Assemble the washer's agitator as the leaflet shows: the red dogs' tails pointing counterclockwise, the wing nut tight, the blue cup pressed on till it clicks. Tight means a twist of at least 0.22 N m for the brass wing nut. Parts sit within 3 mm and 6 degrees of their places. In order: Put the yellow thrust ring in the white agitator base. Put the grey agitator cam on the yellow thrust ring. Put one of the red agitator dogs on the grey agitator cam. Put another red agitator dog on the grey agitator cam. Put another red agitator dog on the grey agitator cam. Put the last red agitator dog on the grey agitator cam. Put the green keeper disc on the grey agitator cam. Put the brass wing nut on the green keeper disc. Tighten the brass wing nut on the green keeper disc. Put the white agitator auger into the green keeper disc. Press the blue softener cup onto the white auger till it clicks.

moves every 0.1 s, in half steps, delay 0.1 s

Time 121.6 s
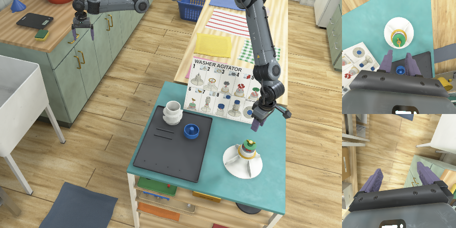C549 R376766623498599485401496485094e461722661 L602741439500600500427500431036e577621497

L423530561493532495540
L414534569493538495540
L412536570492542494540
L411536572490544495540
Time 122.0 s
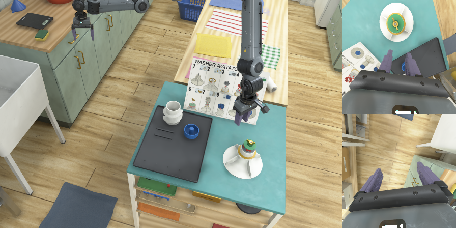C549 R376766623498599486401496485094e461722661 L584748454503600494412500453042e574613498

L411536572490546498540
L410534570490548498528
L410534570489548500500
L407536570489548500500e495530486
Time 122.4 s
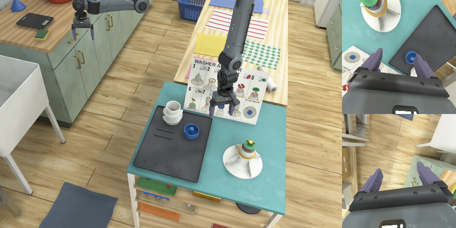C549 R376766623498599486401496485094e461722661 L567755467503599486401500483092e573613497

L408536571489548500500
L407536570489548502500
L408536571489546502500
L407536573490544504500
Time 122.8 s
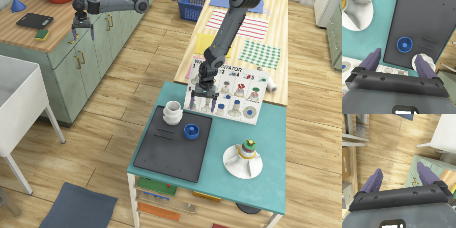C549 R376765623498599485401496485094e461723661 L546763483496597478402500520092e570622493

L408534571491542505500
L412532567493538504500
L420530563493532504500
L442522546494522503500
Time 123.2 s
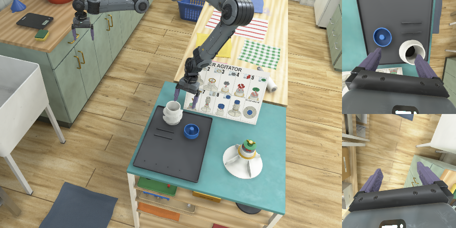C549 R376765623498599485401496485094e461723661 L524772500484595474415500552092e564641487

L465514530497514503500
L481506512
R500500500 L494502505
hold
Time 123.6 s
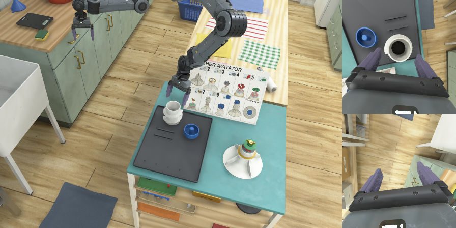C549 R376765623498599485401496485094e461723661 L517774506480594473420500560092e563646486

L500500500
hold
hold
L496518496500502500500
L492536491
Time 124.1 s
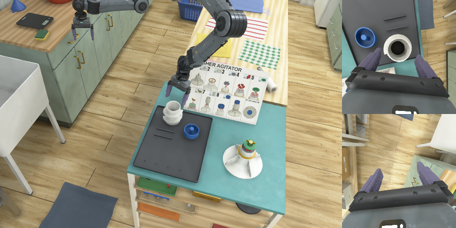C549 R376765623498599485401496485094e461723661 L517775506480594473420500560092e563647486

L489542491
L490536490
L495528491
L497522494
